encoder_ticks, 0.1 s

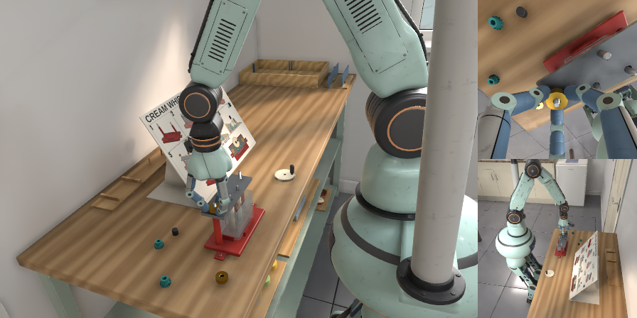R joints -15 18 131 -2 26 169, 345 93 945, 0 0 -100, -88 -47 0, 21, tips 0 -18 147, 16 9 146, -16 9 146. Torso joints 311. Base. Camera 4 651 1421, 38 -79 -49, -91 -40 -7
1881,2254,3535,2020,2346,3970,21,0,-18,147,16,9,146,-16,9,146,311,0,0,2048

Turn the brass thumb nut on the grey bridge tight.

1880,2253,3534,2019,2348,3968,6,0,-9,142,4,3,141,-6,0,140,311,0,0,2048
